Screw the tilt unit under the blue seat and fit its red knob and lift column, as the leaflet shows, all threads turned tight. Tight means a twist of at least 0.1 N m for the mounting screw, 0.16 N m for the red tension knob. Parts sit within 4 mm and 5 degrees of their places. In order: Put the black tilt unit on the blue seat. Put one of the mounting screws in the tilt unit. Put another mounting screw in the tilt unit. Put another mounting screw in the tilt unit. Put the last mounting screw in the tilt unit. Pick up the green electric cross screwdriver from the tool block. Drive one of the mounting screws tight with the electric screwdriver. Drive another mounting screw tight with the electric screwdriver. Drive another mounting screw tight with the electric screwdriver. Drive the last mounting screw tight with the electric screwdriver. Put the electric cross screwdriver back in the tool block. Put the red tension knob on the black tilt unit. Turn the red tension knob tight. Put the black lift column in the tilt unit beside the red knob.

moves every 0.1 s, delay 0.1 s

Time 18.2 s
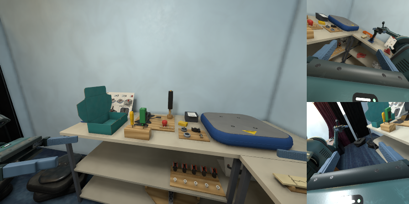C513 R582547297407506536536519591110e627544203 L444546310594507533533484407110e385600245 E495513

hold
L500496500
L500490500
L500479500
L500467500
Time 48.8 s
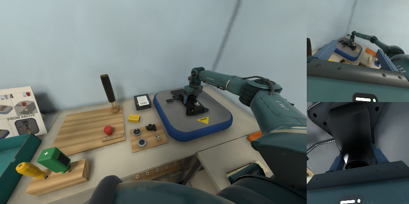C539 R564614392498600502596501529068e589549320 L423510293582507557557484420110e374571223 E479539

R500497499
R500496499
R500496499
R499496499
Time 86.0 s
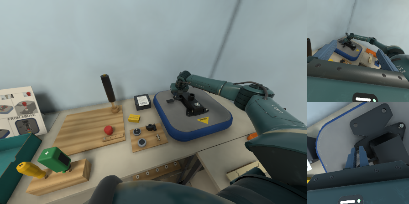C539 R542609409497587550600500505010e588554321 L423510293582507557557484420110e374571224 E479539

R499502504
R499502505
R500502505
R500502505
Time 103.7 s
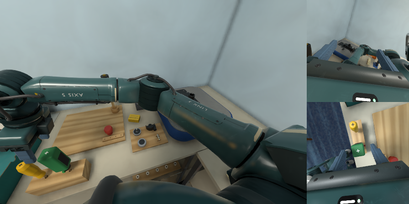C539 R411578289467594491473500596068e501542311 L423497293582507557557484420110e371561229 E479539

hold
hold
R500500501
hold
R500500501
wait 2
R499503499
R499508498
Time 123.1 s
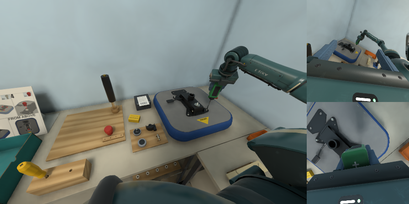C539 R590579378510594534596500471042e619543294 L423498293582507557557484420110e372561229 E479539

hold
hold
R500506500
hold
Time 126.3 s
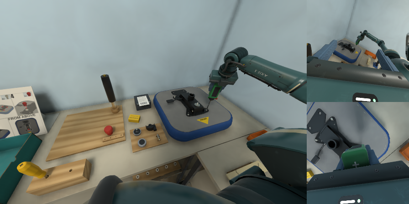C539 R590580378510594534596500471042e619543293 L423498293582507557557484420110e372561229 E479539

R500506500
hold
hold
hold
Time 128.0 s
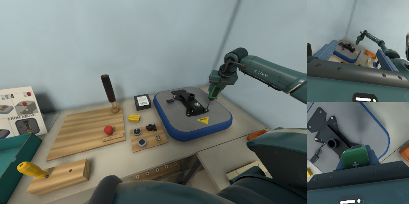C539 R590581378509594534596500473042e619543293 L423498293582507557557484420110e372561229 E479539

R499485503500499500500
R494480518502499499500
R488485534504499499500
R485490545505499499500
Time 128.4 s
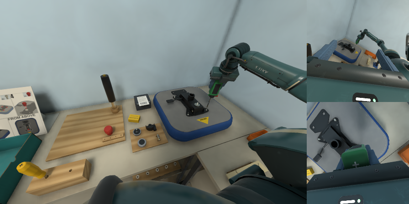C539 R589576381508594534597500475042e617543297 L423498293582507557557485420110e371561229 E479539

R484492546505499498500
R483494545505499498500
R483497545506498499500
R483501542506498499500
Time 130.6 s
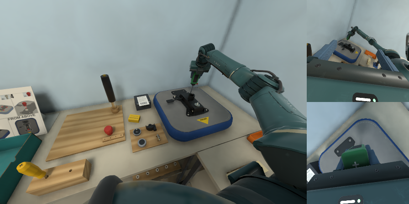C539 R575579419509588548598501479042e589546321 L423498293582507557557484420110e372561229 E479539

R501506500
R501506501
hold
R501507501
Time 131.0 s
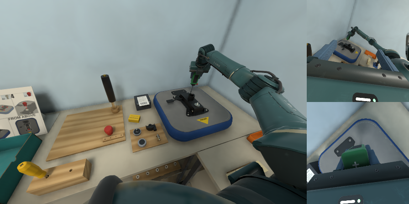C539 R575579419510587548598501479042e589546322 L423498293582507557557484420110e372561229 E479539

hold
hold
hold
hold
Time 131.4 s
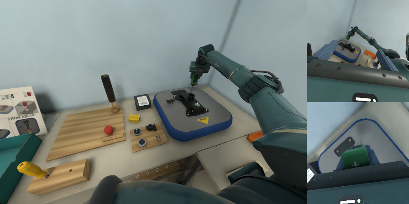C539 R574579419510587548598501479042e589546322 L423498293582507557557484420110e372561229 E479539

hold
hold
R502507501
hold
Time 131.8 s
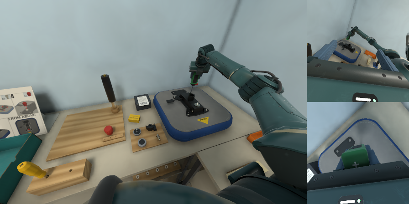C539 R574579419510587548598501479042e589546322 L423498293582507557557484420110e372561229 E479539

hold
hold
hold
hold
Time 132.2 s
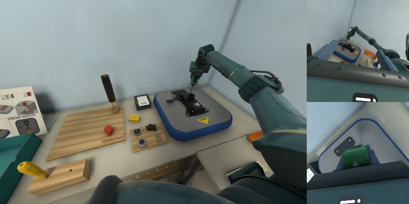C539 R575579419510587548598501479042e589546322 L423498293582507557557485420110e372561229 E479539

hold
hold
hold
hold
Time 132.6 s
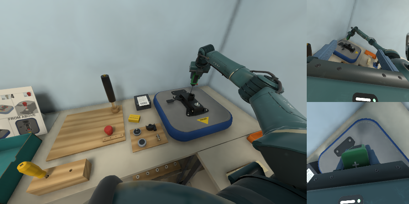C539 R575579419510587548598501479042e589546322 L423498293582507557557484420110e372561229 E479539

R502507501
hold
hold
hold
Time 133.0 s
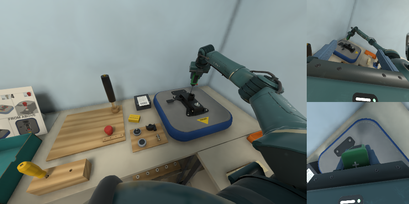C539 R575579419509587548598501479042e589546322 L423498293582507557557485420110e372561229 E479539

hold
hold
hold
R502507501
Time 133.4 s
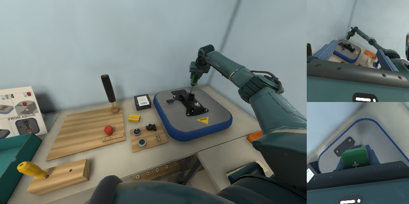C539 R575580419509587548598501479042e589546322 L423498293582507557557484420110e372561229 E479539

hold
hold
hold
hold
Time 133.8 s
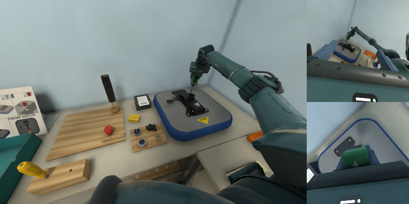C539 R575580419509587548598501479042e589546322 L423498293582507557557484420110e372561229 E479539

hold
R502507501
hold
hold
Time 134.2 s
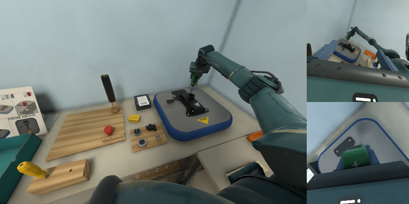C539 R575580419509587548598501479042e589546322 L423498293582507557557484420110e372561229 E479539

hold
hold
hold
hold
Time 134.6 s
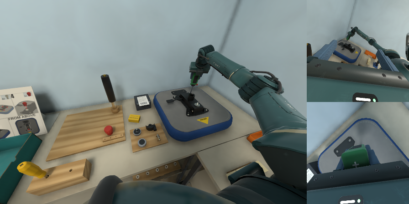C539 R575580419509587548598501479042e589546322 L423498293582507557557484420110e372561229 E479539

hold
hold
hold
R501507502
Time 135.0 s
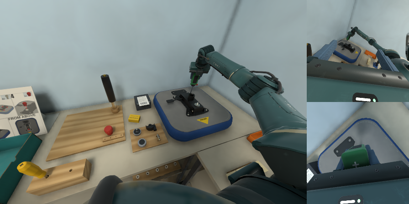C539 R575580419509587548598501479042e589547322 L423498293582507557557484420110e372561229 E479539

hold
hold
hold
R502506501
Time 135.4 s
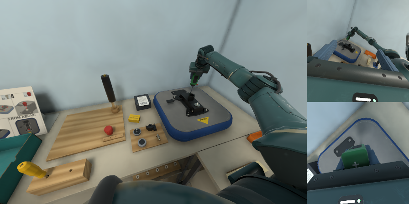C539 R574580419510587548598500479042e588547322 L423498293582507557557485420110e372561229 E479539

hold
R502507501
hold
hold
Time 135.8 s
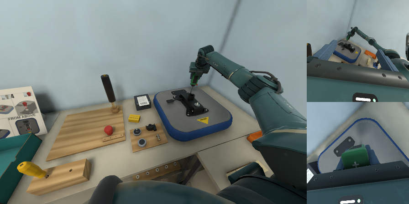C539 R574580419510587548598501479042e589547322 L423498293582507557557484420110e372561229 E479539

hold
hold
hold
hold
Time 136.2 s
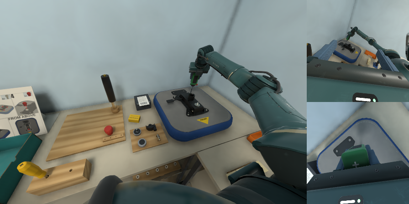C539 R574580419510588547598499481042e588546322 L423498293582507557557484420110e372561229 E479539

hold
R503503500500501501500
R502499500500499500500
R502491499500499500500
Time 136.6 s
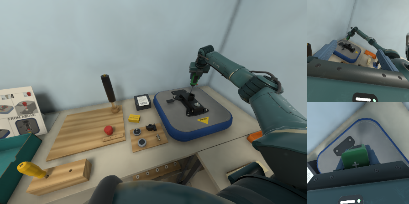C539 R574580419509587548598500482042e589546322 L423498293582507557557484420110e372561229 E479539

R498484499500499500500
R480481505498496500500
R460485511495493500500
R449491507494492500500
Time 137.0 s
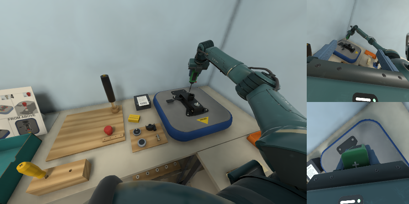C539 R569575421506589546599500487042e586544323 L423498293582507557558485420110e371561229 E479539

R448496497494491500500
R454499488494491501500
R461502484495492501500
R472504485496494500500
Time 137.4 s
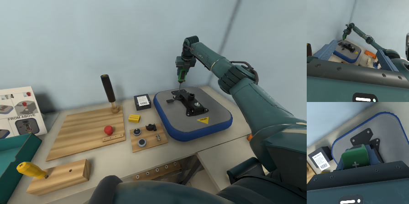C539 R548573419500592538600500500042e571541328 L423498293582507557557484420110e371561229 E479539

R484503489497496500500
R493500494
hold
R500499499
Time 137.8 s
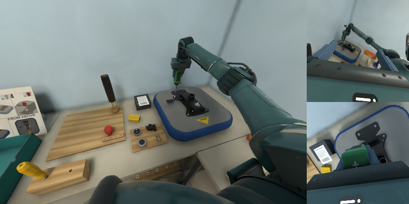C539 R541575415499594535600500505042e571542328 L423498293582507557557484420110e371561229 E479539

hold
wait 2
R500501499
R500504498
R500506498
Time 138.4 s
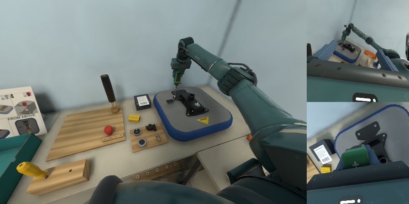C539 R541575414499594535600500505042e571542328 L423498293582507557557484420110e371561229 E479539

R500506499
R500505499
R500505499
R500505499
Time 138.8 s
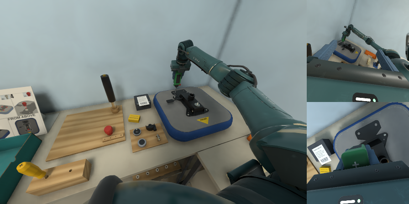C539 R541578414499594535600500505042e572544328 L423498293582507557557484420110e371561229 E479539

R501505500
R501506500
R501507500
hold
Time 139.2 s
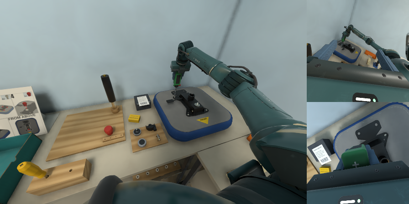C539 R541579414498593536600500505042e573544328 L423498293582507557557484420110e372561229 E479539

hold
hold
hold
R501507501
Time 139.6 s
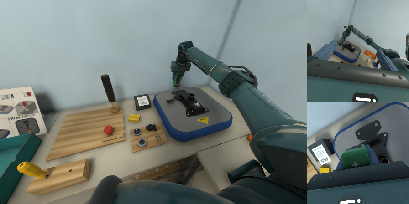C539 R541579414498593536600500505042e573545328 L423498293582507557557484420110e372561229 E479539

hold
R500507500
hold
R501507500
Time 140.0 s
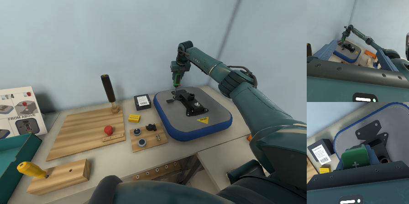C539 R541579414499593536600500505042e573545328 L423498293582507557557484420110e372561229 E479539

hold
R501507501
hold
hold
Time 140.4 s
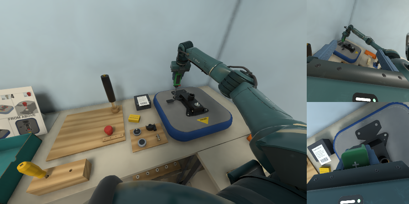C539 R541579414498593535600500505042e573545328 L423498293582507557557485420110e372561229 E479539

R501507500
hold
hold
hold
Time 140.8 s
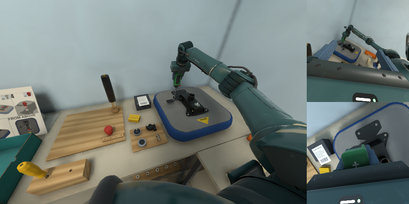C539 R541579414498593536600500505042e573545328 L423498293582507557557484420110e372561229 E479539

R500507501
hold
R501508500
R501507500499500500500
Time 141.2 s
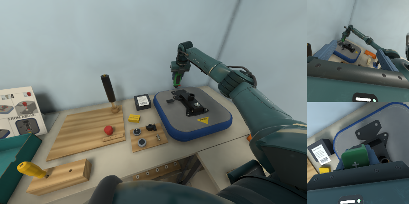C539 R541579414499594535600500505042e573545328 L423498293582507557557485420110e372561229 E479539

hold
hold
hold
R501508500
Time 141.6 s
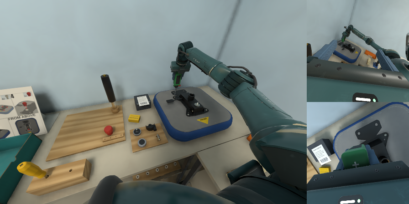C539 R541579414498594535600500505042e573545328 L423498293582507557557484420110e372561229 E479539

hold
hold
hold
hold
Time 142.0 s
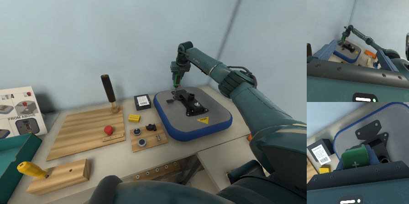C539 R541579414498594535600500505042e573545328 L423498293582507557557485420110e372561229 E479539

hold
hold
hold
hold
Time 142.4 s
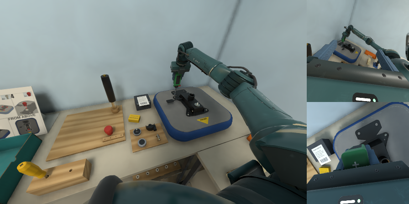C539 R541579414498594535600500505042e573545328 L423498293582507557557484420110e372561229 E479539

hold
R500507500
hold
hold
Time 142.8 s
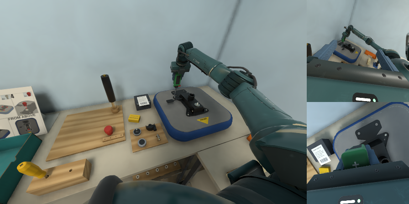C539 R541580414498594535600500505042e573545328 L423498293582507557557484420110e372561229 E479539

R501507500
hold
hold
hold
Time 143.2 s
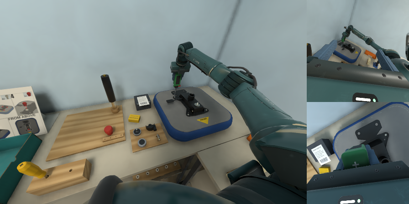C539 R541580414498594535600500505042e573545328 L423498293582507557557484420110e372561229 E479539

hold
R501507500
hold
hold
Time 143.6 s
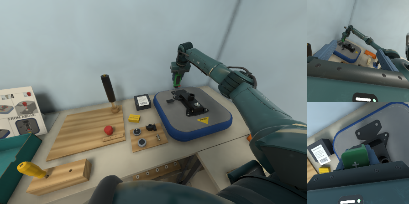C539 R541580414498594535600500505042e573545328 L423498293582507557557484420110e372561229 E479539

R501507500
hold
hold
R501507500
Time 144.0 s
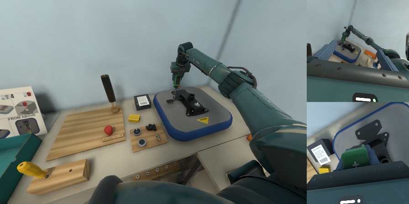C539 R541580414498594535600500505042e573545328 L423498293582507557557484420110e372561229 E479539

hold
hold
R501507500
hold
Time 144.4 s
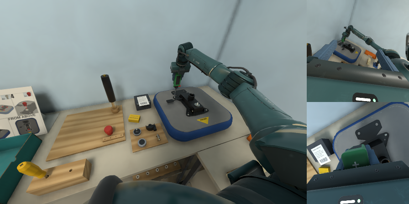C539 R541580414498594535600500506042e573545328 L423498293582507557557484420110e372561229 E479539

hold
hold
R501507500
hold
